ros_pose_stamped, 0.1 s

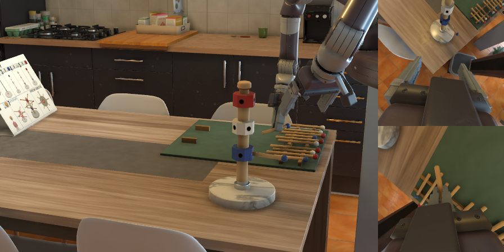R 234 -436 850, 29 29 -91, 20 -95 -23, 11. L 453 179 1099, 5 -61 -79, -100 -8 0, 94. Base. Camera 1072 1366 1445, -26 -92 -29, -96 27 -1
right_pose: {position: {x: 0.2345, y: -0.4360, z: 0.8495}, orientation: {x: -0.975, y: -0.082, z: -0.158, w: 0.133}}
right_gripper: {position: 0.0107}
left_pose: {position: {x: 0.4533, y: 0.1787, z: 1.0991}, orientation: {x: 0.695, y: -0.640, z: 0.241, w: 0.220}}
left_gripper: {position: 0.0940}
base: {forward: 0.0000, left: 0.0000, turn_left: 0.000}

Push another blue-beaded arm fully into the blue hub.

right_pose: {position: {x: 0.2782, y: -0.3910, z: 0.8567}, orientation: {x: -0.960, y: -0.165, z: -0.149, w: 0.170}}
right_gripper: {position: 0.0000}
left_pose: {position: {x: 0.4532, y: 0.1788, z: 1.0991}, orientation: {x: 0.695, y: -0.640, z: 0.242, w: 0.221}}
